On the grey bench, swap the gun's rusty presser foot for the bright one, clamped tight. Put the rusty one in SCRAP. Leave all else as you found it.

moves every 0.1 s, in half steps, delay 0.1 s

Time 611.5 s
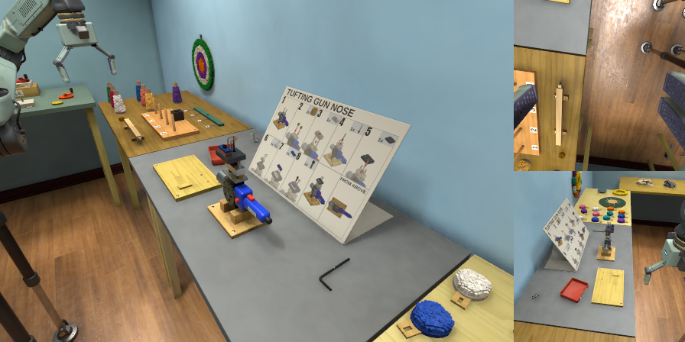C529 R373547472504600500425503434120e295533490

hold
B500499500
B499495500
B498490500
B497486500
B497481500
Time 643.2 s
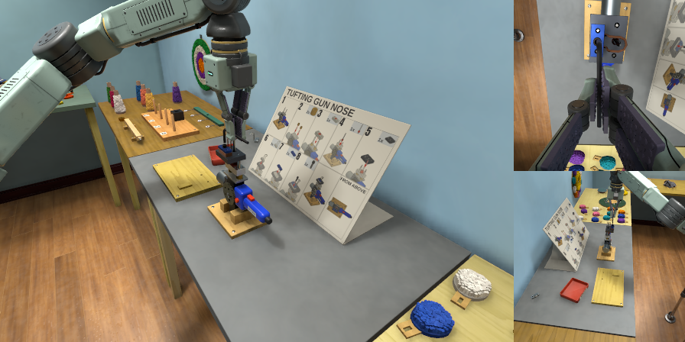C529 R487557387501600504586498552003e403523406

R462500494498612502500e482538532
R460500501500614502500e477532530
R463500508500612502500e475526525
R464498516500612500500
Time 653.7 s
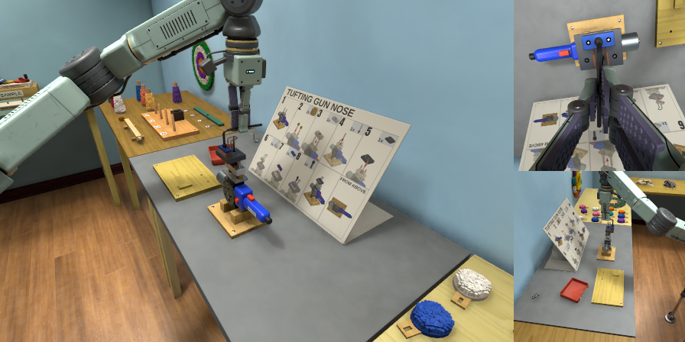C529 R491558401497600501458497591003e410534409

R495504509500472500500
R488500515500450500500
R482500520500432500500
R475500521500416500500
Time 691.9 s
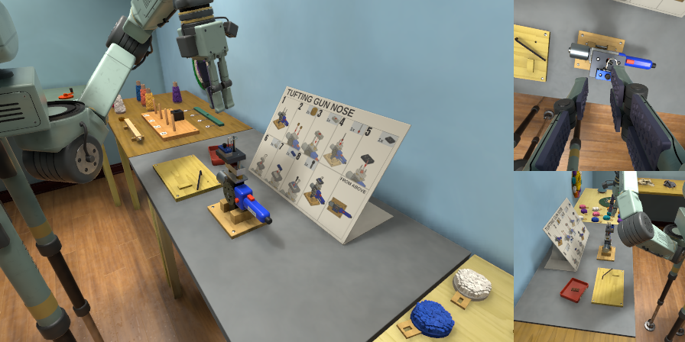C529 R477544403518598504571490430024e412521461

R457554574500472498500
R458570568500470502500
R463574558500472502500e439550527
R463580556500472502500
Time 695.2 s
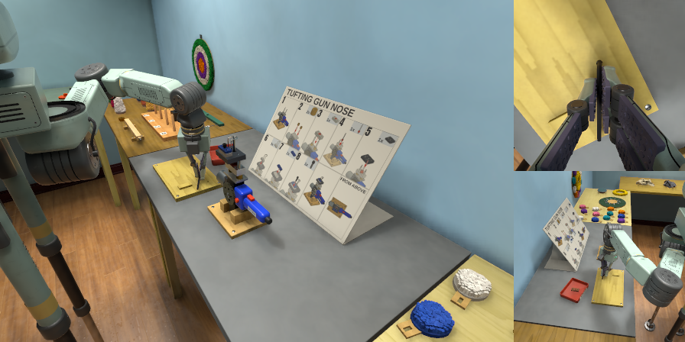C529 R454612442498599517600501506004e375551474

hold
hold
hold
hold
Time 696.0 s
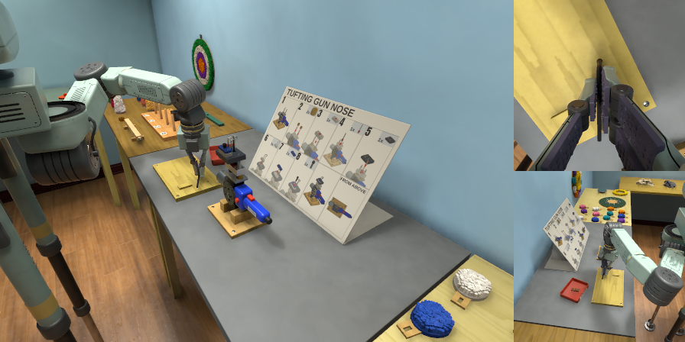C529 R454609442499599517600500506003e375550474

R518422466494502483500
R525412453492500483500e514478498
R531410443492500485500e530472499
R533412441491502487500
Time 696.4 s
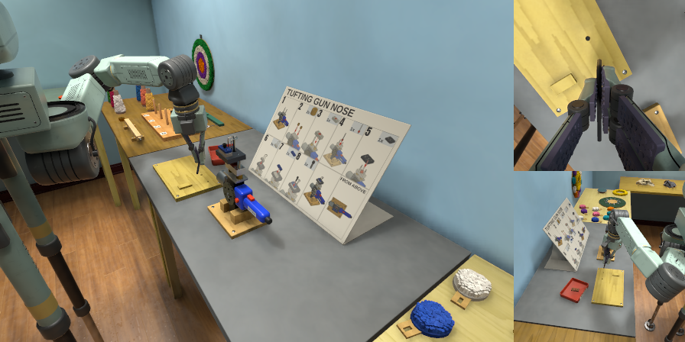C529 R457593434510599513599489506003e375546473

R535416440493502491500
R535420438494500495500
R538422434496500496500
R538420432496500496500e569446478
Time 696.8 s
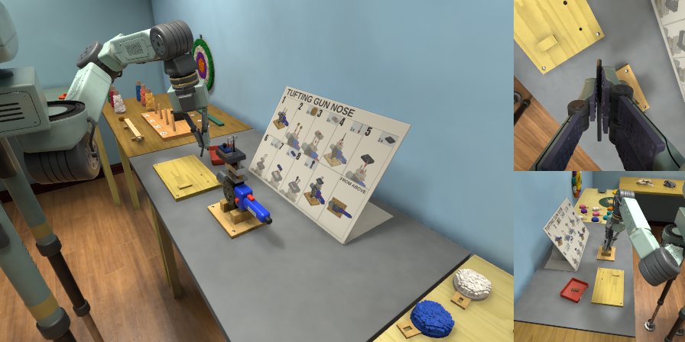C529 R464575421516598508598483505003e385535470

R538424430494500499500e588466484
R540428430494500503500e593464476
R542434428495500509500e603462465
R541442426494500513500e607468458
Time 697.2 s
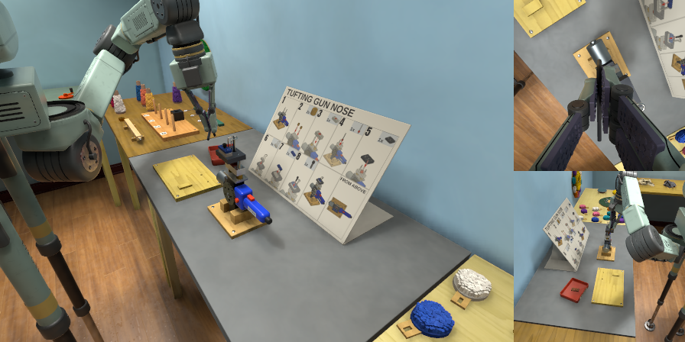C529 R473558406517598505598483506003e402525465

R538470428494500519500e608480456
R531502439495500524500e601502465
R518522464496500516500e566518485
R508530487
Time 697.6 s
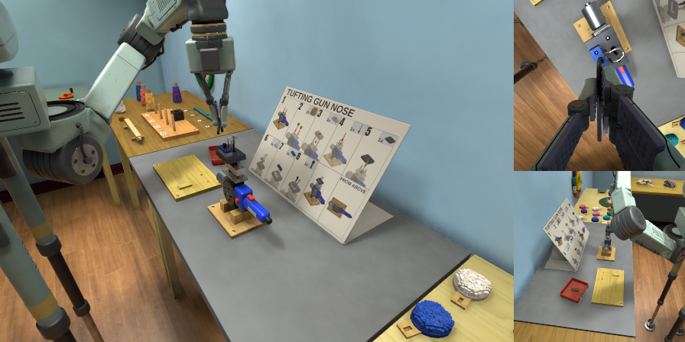C529 R480551391503600501600497506003e425521457

R500520500
hold
hold
R500502502
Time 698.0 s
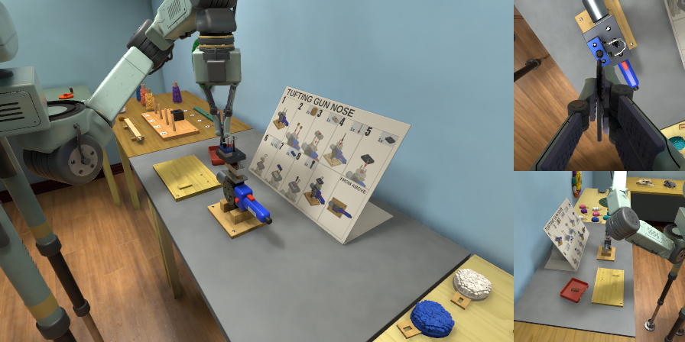C529 R481555390500600500600500507003e428523457

R500504504
R499504508500502502500
R499506508
R501508506
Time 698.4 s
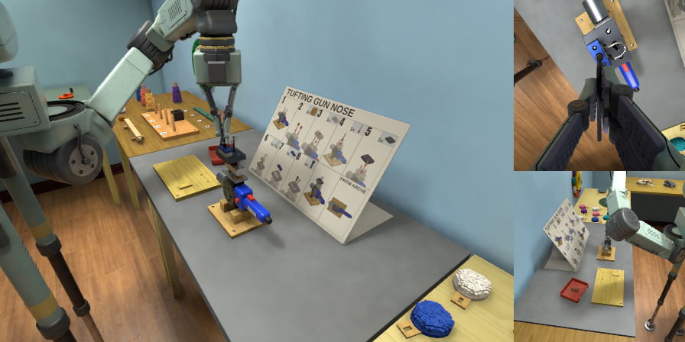C529 R481556391500600500600500506003e428524457

R500510502
R500510500
R500508500
hold
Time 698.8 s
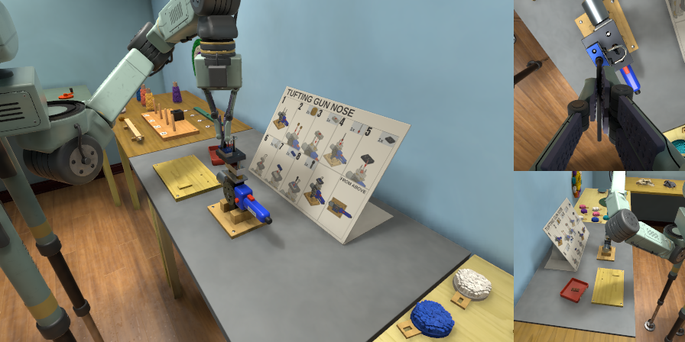C529 R481558391499600500600501506003e427525458

hold
R496502502500520500500
R492500501500544500500
R490500503500566500500e529542511
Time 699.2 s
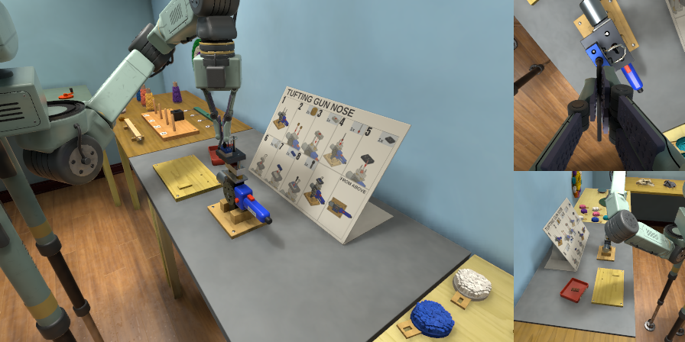C529 R481558391500600500600500496003e428525458

R487500505500582502500e537552512
R485500508500596502500e517534510
R485502510500604500500e493508507
R486502515500612500500e479498510
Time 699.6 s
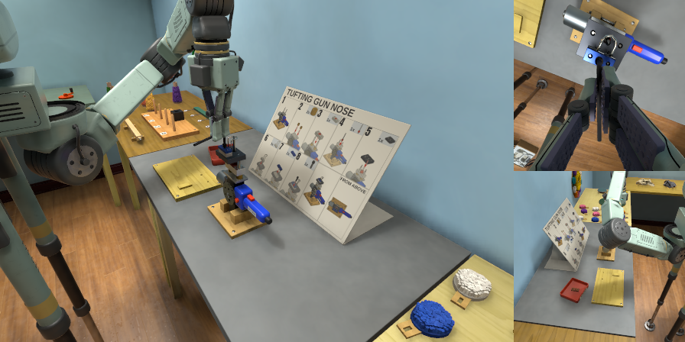C529 R478558392500600500578500437003e433534461

R490500517502612500500e479496508
R494500517502610500500e487502507
R498500518502608500500e489504507
R502500518502610500500e487500507
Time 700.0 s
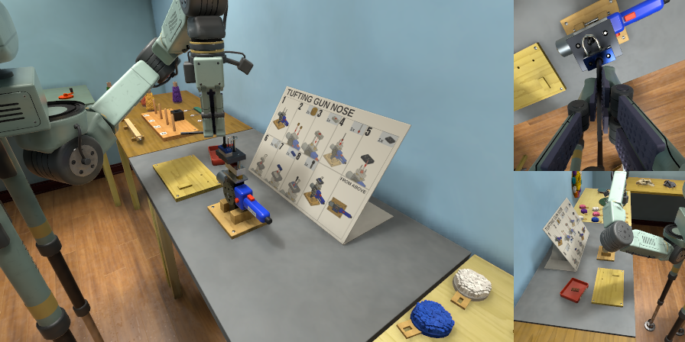C529 R476558396500600500506500400003e429534463

R504500519500610500500e485498506
R508500517500612500500e485496504
R510500515502610500500e490494501
R515500512502612500500e500500500
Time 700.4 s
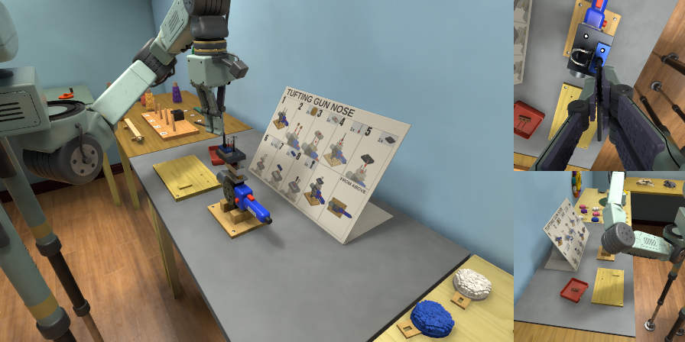C529 R477558399500600500431500428003e426534464

R515500510500608500500e504502498
R517500506500610500500e506502499
R518500502500610498500e508500497
R518500498502612498500e513498493
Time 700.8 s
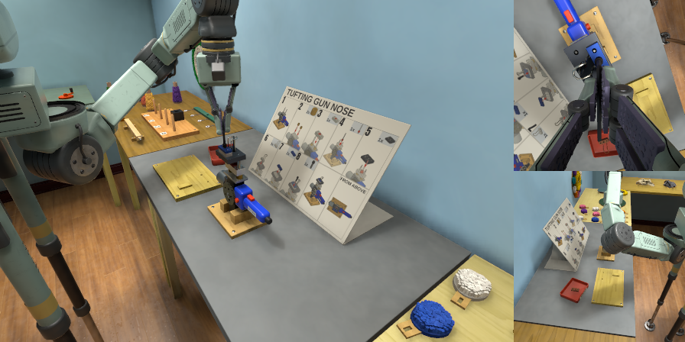C529 R481558401500600500400500501003e427535464

R517500494502610500500e517502494
R515500490500610500500e519502492
R513502487500612500500e515498492
R510500485500612500500e513496491
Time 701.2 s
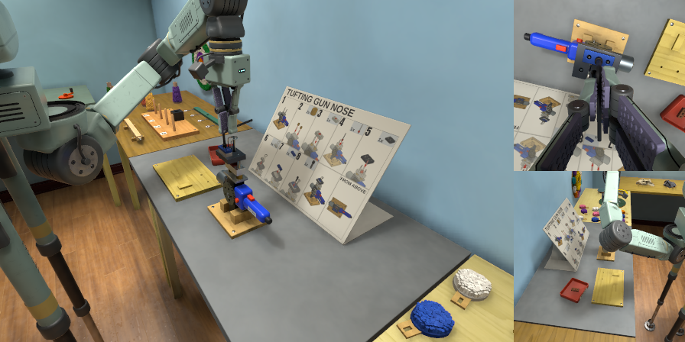C529 R484558400500600500432500574003e430535463

R508500483500612500500e515500492
R502500482500610500500e515502494
R500500482500610500500e515502494
R496500483500600502500e515506496
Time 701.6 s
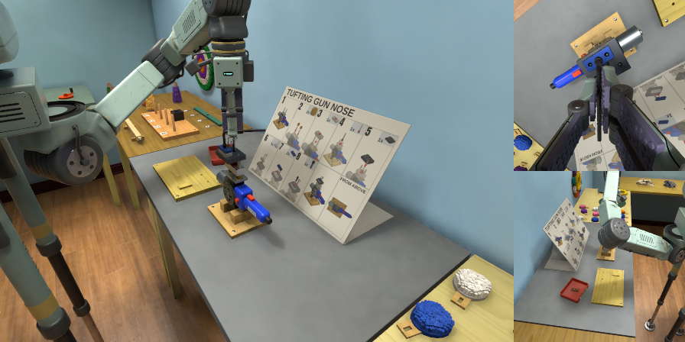C529 R486558396500600500508500600003e434534461

R493502487500586502500e523518497
R493500491498566502500e522524498
R495500493500540500500
R498496498500514500500
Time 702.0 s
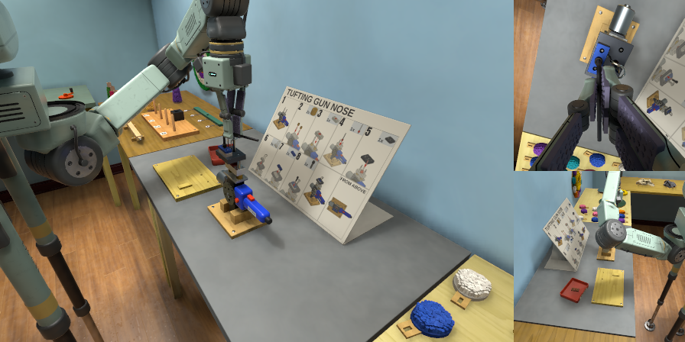C529 R485558393500600500561500579003e438537460

R500490502500494500500
R502490504500476502500
R502494504500464500500
R503498508500444500500
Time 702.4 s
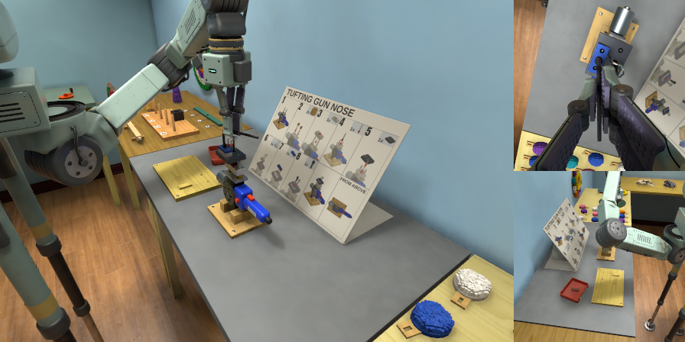C529 R485557394499600500555500584003e438536459

R505498513500420500500
R502498514498402500500
R500500516498394498500
R496500518500388498500e456468501
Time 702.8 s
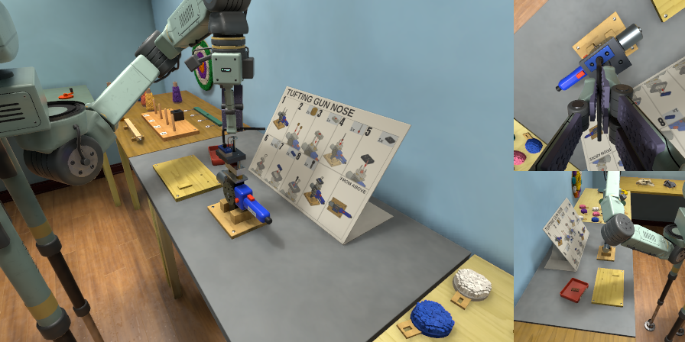C529 R486557396500600499496501600003e431529459

R492500517500386500500e468480502
R488498513500388500500e477492505
R485498510500386500500e483502508
R483500508500388500500e489508509
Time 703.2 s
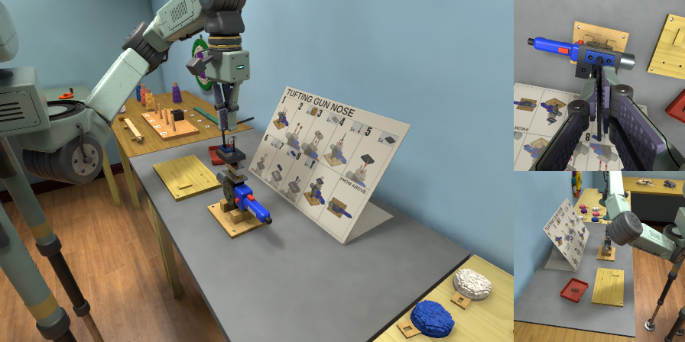C529 R484556399501600500423501563003e423524460

R481500506500388502500e481496504
R482500500500386502500e480490502
R482498496500386500500e484492500
R483498492500386500500e494502503
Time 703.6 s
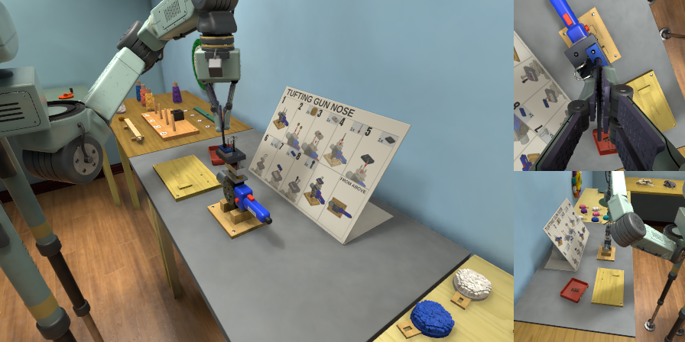C529 R480557400500600500401500485003e419524461

R483500488500388500500e500502502
R486500484500386500500e500498498
R490500483500388500500e502496496
R492500481500388500500e512502497
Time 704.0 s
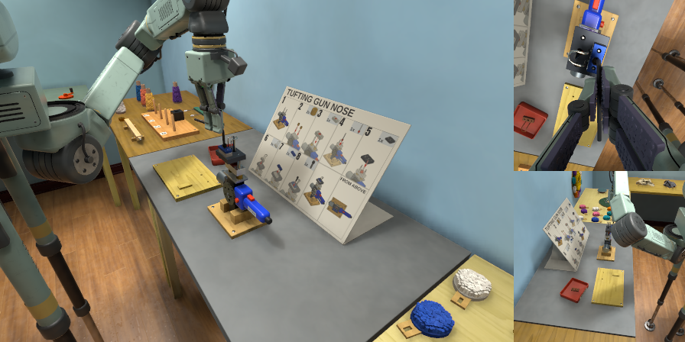C529 R476556398500600501445501416003e418524461

R496498481500386500500e522508498
R500498480500384500500e521502494
R504500480500386500500e519500492
R508500481500388500500e517496490
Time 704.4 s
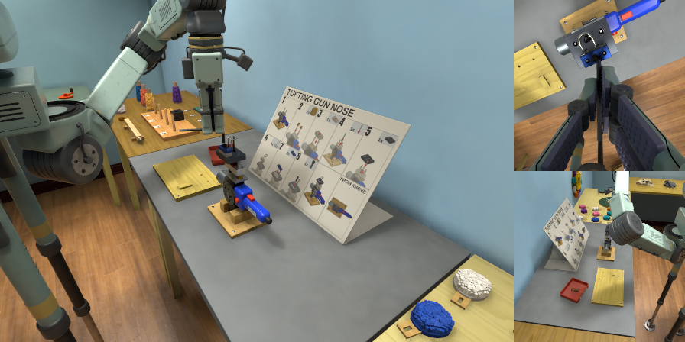C529 R476556393500600501525501403003e422524460

R512500483500386500500e521500492
R513500487500392500500e523504495
R515500492500398500500e519504494
R513500493500416500500e509498493
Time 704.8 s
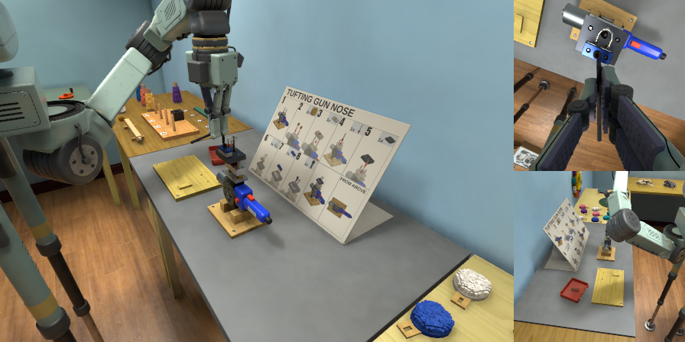C529 R478556390499600501588501452003e426524458

R508500497500440500500e501492494
R504498498500468498500e496494498
hold
R500500500
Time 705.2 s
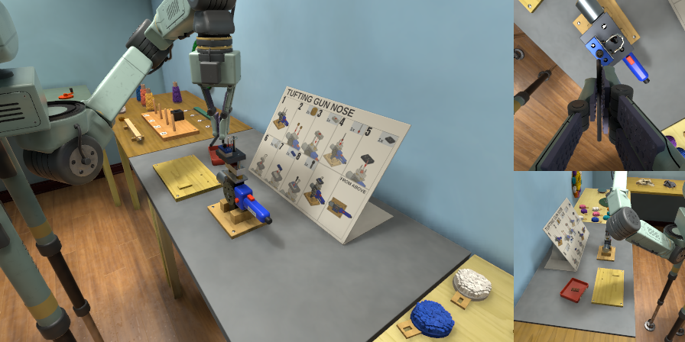C529 R480556389500600500599500487003e427523457

hold
hold
R501502506498498498500
R503504512499496494500
R501508510
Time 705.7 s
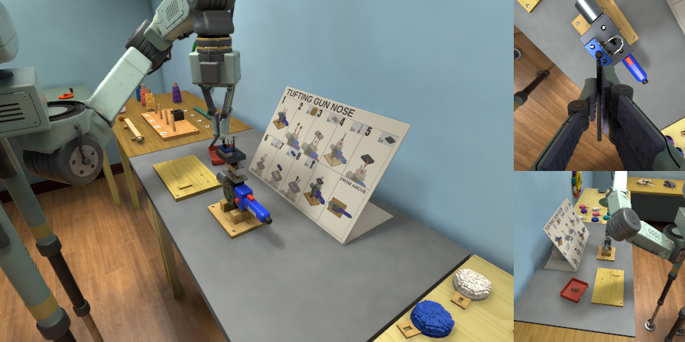C529 R480556390501600500599499488003e427523457

R500510504
R500510500
R500508500500504500500
R496504502500520500500
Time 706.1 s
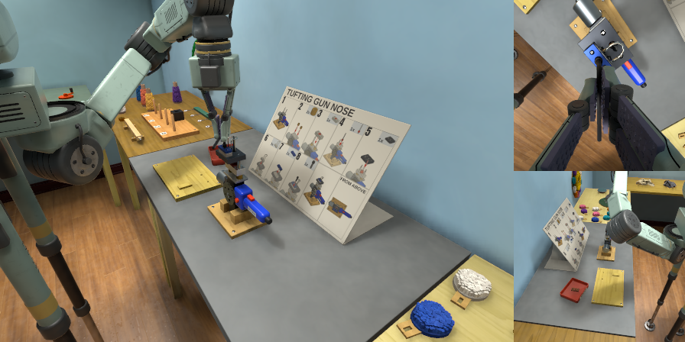C529 R480558391502600500599498488003e425524459

R494500501500540500500
R490500503500562500500
R489500507500578500500
R487500511500594502500e521542514
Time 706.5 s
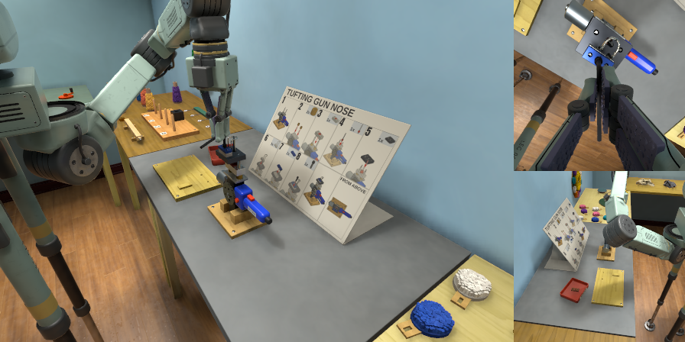C529 R479558392503600499589497455003e428529461

R488500513500604502500e507526511
R490502515500608500500e491508509
R492502517500606500500e481498508
R496502518502608500500e481494506
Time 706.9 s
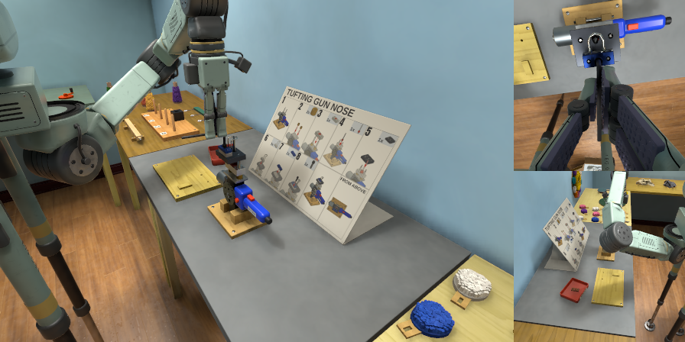C529 R476558394501600497534497406003e429535463

R500500518502608500500e483494504
R504500517500608500500e496502504
R506500517500608500500e500504502
R510500515500608500500e496496500
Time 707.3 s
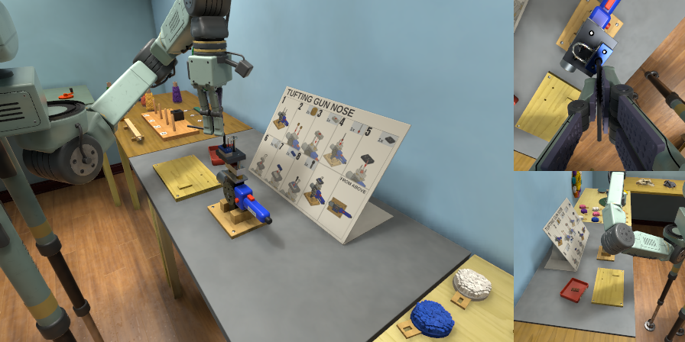C529 R476559398499600497456497410003e426535465

R513500512500606500500e500494496
R515500510500608498500e504496496
R515500506500606498500e505492494
R518500502500608500500e507492493
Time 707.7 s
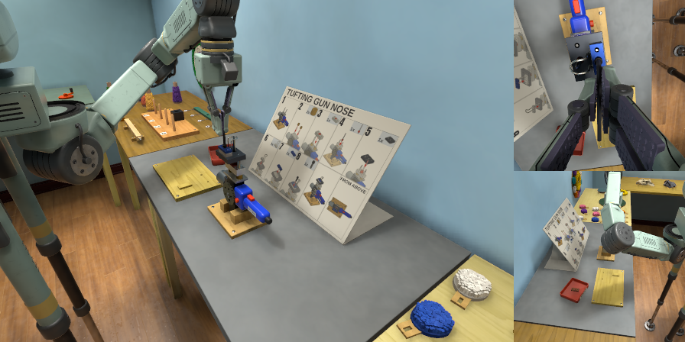C529 R479559401497600499405497469003e427534464

R518500500500608500500e515498492
R517500496500606498500e519502492
R515500492500608498500e515496492
R513500489500606500500e519502492
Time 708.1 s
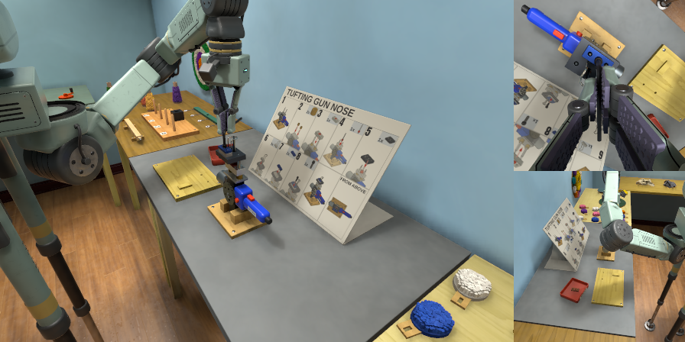C529 R483559401498600501411497546003e430534462

R512502487500610500500e519504492
R510502485500610500500e513498491
R506500483500608500500e515500492
R502500482500608500500e515504494
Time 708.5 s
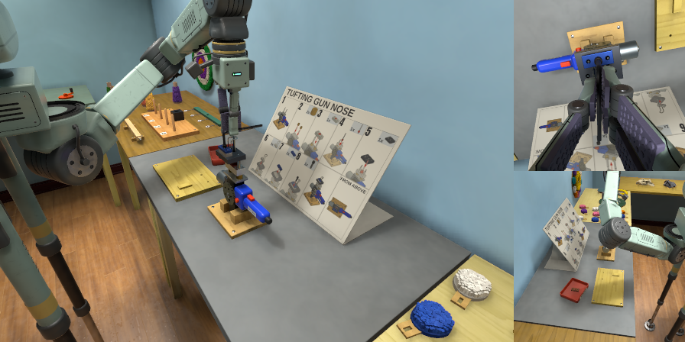C529 R486559398499600503471497596003e433533460

R498502482498606500500e507498495
R496500483500596500500e510506497
R495500487500582500500e522522498
R495502491500562502500
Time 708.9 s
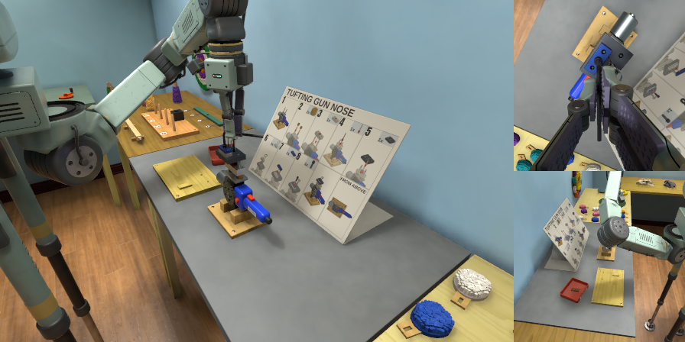C529 R485559394502600503543497590003e436534459

R496500496500538502500
R498494500500512500500
R500490502500492500500
R502490504500478500500
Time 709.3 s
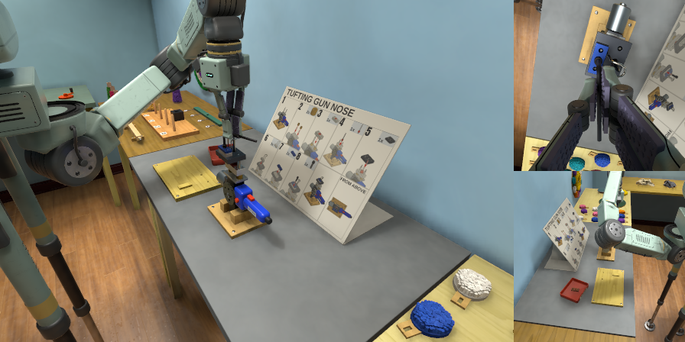C529 R485558393502600502562497578003e439538459

R504496504500466500500
R505498509500444500500
R505498513500420500500e460458499
R502498514500402500500e460460499
